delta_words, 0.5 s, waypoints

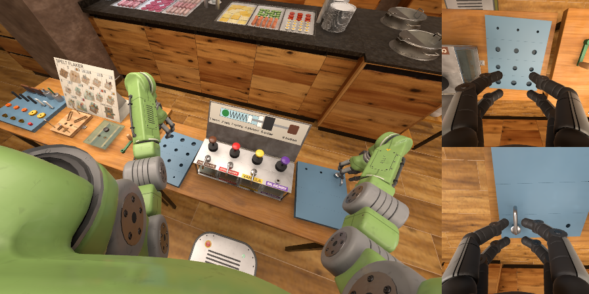R 593 735 322, 0 100 0, -96 0 28, 20, tips 19 -18 146, 18 18 147, -18 18 146, -18 -18 146. L -269 609 481, 0 100 0, -95 0 32, 44, tips 18 30 146, 18 -30 147, -18 -30 147, -18 30 147. Base. Camera 839, 0 84 55, 100 0 0

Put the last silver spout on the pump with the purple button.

R down 36 open 1t500500500i500500500m500500500r500500500 L right 0 tipaway 0t500500500i500500500m500500500r500500500 B500500500
